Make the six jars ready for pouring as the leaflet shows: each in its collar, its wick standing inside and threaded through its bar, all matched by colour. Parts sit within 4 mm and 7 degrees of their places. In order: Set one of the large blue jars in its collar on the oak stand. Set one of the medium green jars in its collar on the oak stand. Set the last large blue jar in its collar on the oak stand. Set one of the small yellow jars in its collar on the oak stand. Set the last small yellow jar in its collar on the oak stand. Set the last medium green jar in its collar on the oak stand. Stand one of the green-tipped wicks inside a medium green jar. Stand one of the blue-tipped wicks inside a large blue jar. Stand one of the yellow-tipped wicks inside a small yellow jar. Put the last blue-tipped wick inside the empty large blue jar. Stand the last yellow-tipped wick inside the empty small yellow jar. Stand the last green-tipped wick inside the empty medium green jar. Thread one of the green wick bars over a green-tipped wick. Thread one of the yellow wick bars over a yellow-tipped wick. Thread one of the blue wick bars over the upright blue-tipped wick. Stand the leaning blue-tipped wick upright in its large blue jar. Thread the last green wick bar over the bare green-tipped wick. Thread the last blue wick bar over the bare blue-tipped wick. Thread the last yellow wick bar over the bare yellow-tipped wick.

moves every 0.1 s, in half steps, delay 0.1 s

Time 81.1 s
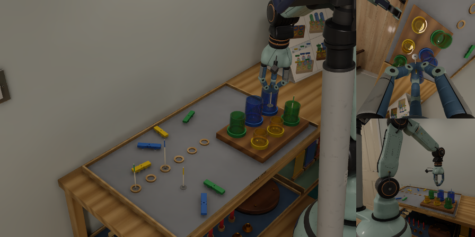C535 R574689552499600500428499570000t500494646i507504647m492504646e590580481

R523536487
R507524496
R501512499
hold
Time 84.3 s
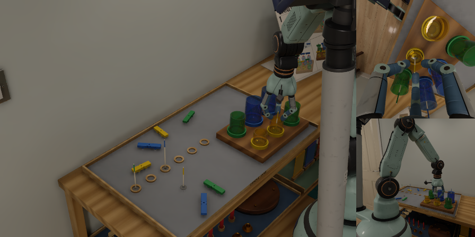C535 R578710549500600500428500570028t500478647i519511647m481511647e588584490

R483444491
R454436477
R423446465
R401470456
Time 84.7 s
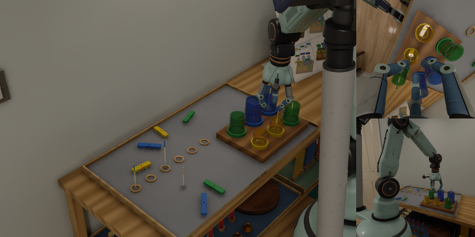C535 R572698546500600500428500570028t500478647i519511647m481511647e590581482

R388490451
R384500450
R384502450
R384502450
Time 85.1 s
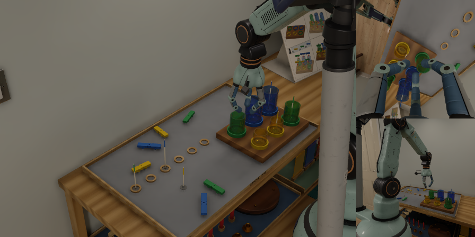C535 R548695535501600501428500570028t500478647i519511647m481511647e587580478

R384502450
R383502448
R384502447
R386502448
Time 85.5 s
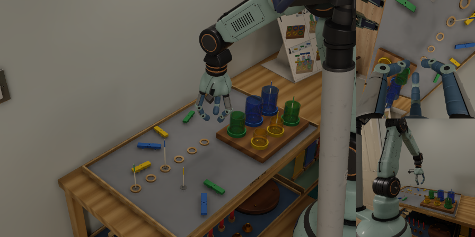C535 R523695524501600501428501570028t500478647i519511647m481511647e580582480

R384504450
R387508450
R401512456
R425516467
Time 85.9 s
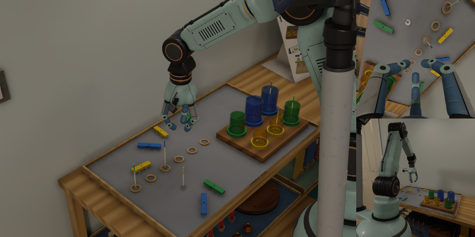C535 R499696514501600500428501570028t500478647i519511647m481511647e567587482

R450516479
R473516489
R489512497
hold
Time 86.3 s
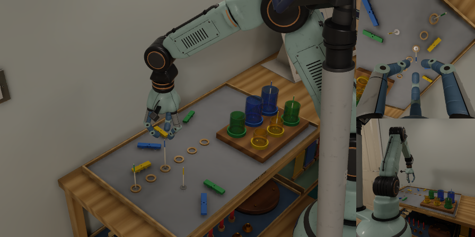C535 R489699510501600500428500570028t500478647i519511647m481511647e559592482

hold
hold
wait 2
R499516499t500505500i496497500m504497500
R500532497
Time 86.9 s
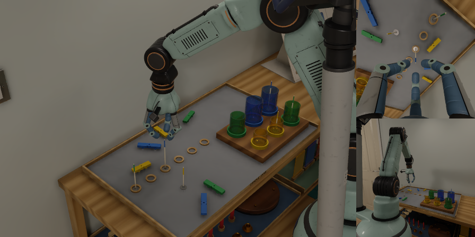C535 R489699510500600500428500570028t500478647i519511647m481511647e559592482

R500534497t500505500i495497500m504498500
R500528500t500505500i495497500m505498500
R500524500t500505500i495497500m504498500
R500518500t500505500i495497500m504497500
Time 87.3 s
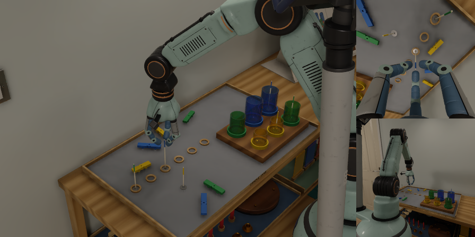C535 R489706509501600500428500570016t500484647i514508647m486508647e556594483

Rt500505500i495497500m505497500
Rt500505500i495497500m505497500
Rt500505500i495497500m505497500
Rt500505500i495497500m505497500
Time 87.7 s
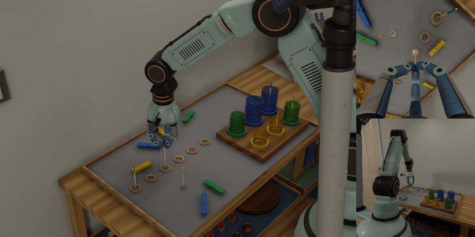C535 R489708509500600500428500570003t500491647i509505647m491505647e555595484

Rt500502499i496498498m503498498
Rt500502498i495497496m505497496
R500498500
R501478501i496498497m504498497
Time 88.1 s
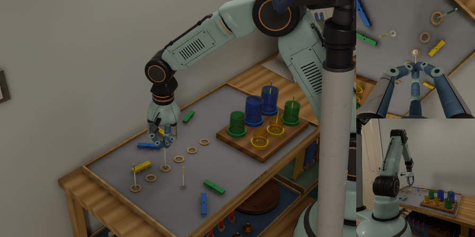C535 R489708509500600500428500570000t500493647i506503647m493504647e555595484

R504452504i496499498
R514422512
R528404521
R548404537
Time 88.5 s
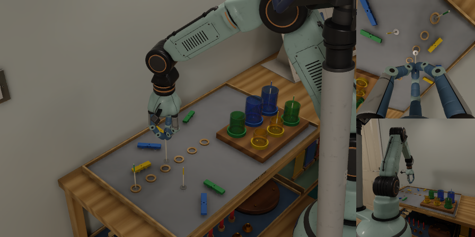C535 R491699511500600500428500570000t500493646i506503647m493504646e560591482

R568420552
R584440563
R595460572
R597480574
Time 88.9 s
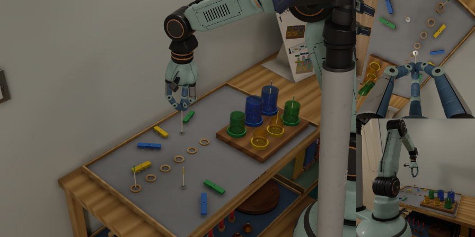C535 R504681521500600500428500570000t500493646i506503647m493504646e574584480

R601492578
R602500579
R601500578
R604502578
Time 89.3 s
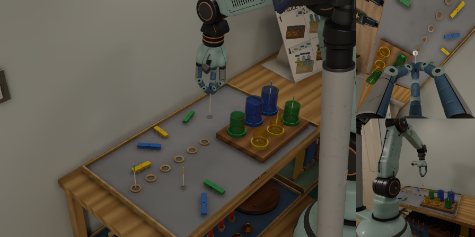C535 R526678537499600499428500570000t500493646i506503647m493504646e582582480

R600502577
R600502577
R594502574
R579502560
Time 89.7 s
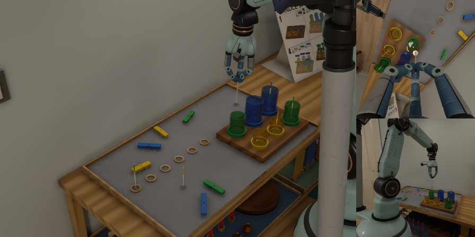C535 R547678554499600499428500570000t500493646i506503647m493504646e586582483

R559502546
R536502529
R519502518
hold
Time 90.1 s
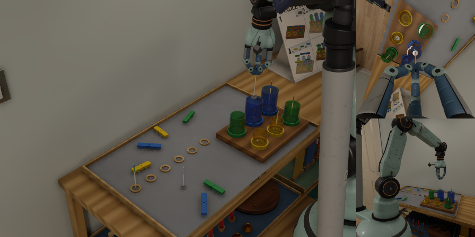C535 R561678564499600499428500570000t500493646i506503647m493504646e587583488

R501500501
hold
hold
hold
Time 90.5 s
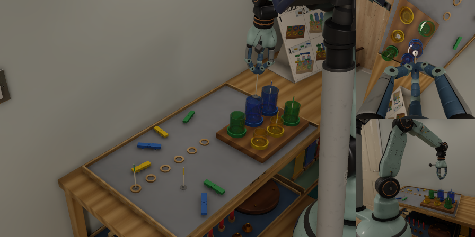C535 R562678565500600500428500570000t500493646i506503647m493504646e587583488

R500530497
R499558496
R499564496
R500556500
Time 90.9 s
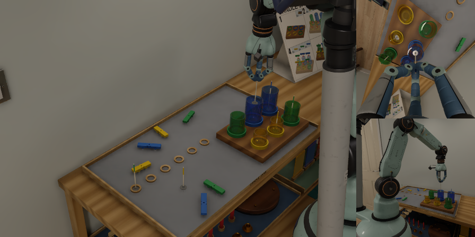C535 R561686564500600500428500570000t500493646i506503647m493504646e586584490

R500550500
R500544500
R500536500t500503498i497498498m503499499
R500530500
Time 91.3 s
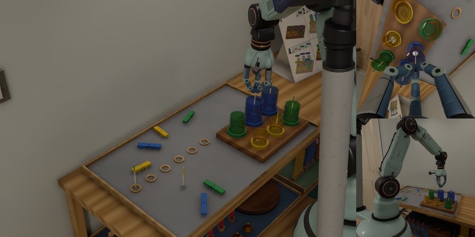C535 R562696564500600500428500570000t500493646i506503647m493504646e585586494

R500524500
R500518500
R500510500
Rm504498498
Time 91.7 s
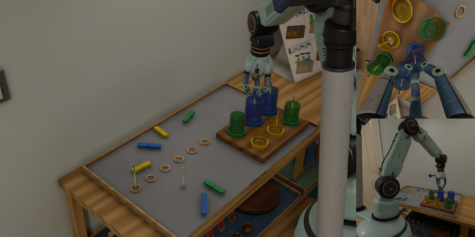C535 R562701564500600500428500570000t500494645i506503646m492504647e584587497

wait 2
Rt500501500i498499499m502499499
Rt500501500i499500500m500500501
Rt500498500i502501500m498501500
Rt500496500i504502500m496502500
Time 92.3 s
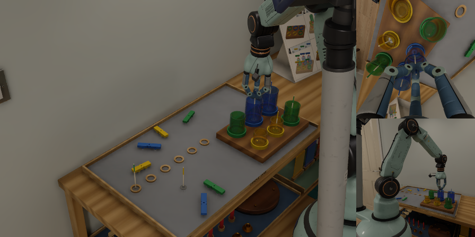C535 R562701564500600500428500570000t500493646i507504647m491505647e584587497

Rt500488500i511506500m491505499
Rt500487500i512507500m490506499
Rt500490501i509505500
Rm496502500
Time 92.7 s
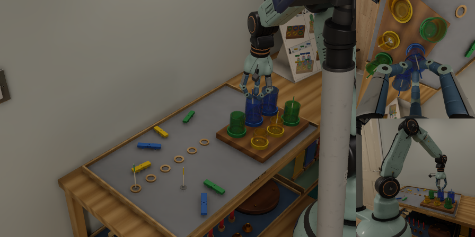C535 R562701564500600500428500570022t500481646i517509646m483510646e584588497

hold
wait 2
R500498500
R500484500
R500460500
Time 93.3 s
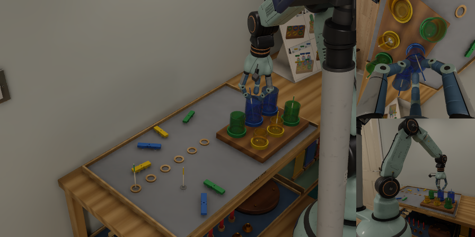C535 R562701564500600500428500570028t500478647i519511646m481511646e584588497

R492440488
R477426470
R456434445
R439458420
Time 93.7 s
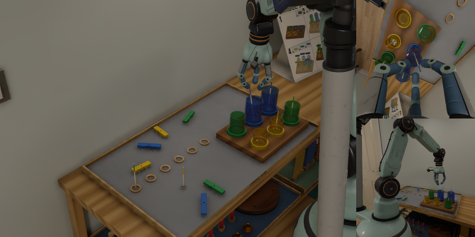C535 R558687560500600500428500570028t500478647i519511646m481511646e585584490

R426482404
R422494403
R422500403
R422502403
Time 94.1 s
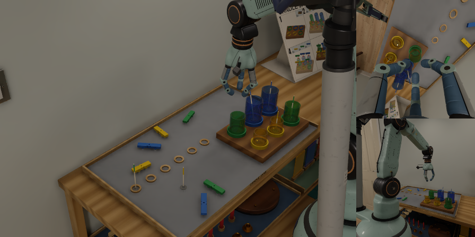C535 R542683540501600501428500570028t500478647i519511646m481511646e587580478

R422502400
R422502400
R424504402
R421506401
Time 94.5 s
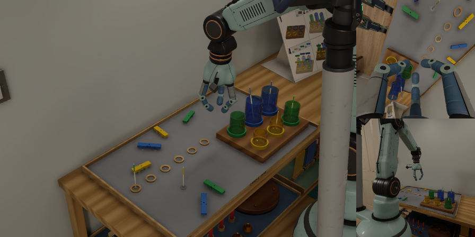C535 R526683519501600501428500570028t500478647i519511646m481511646e587579473

R422516403
R425532406
R433558417
R447582435
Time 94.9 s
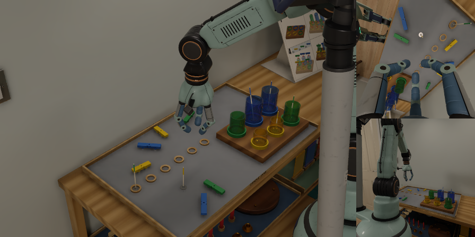C535 R510688498501600501428500570028t500478647i519511646m481511646e581580473

R463588455
R481576477
R493556490
R499534496
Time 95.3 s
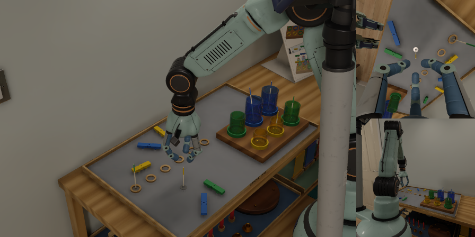C535 R503705490501600500428501570028t500478647i519511646m481511646e568585475

R499518499
hold
hold
hold
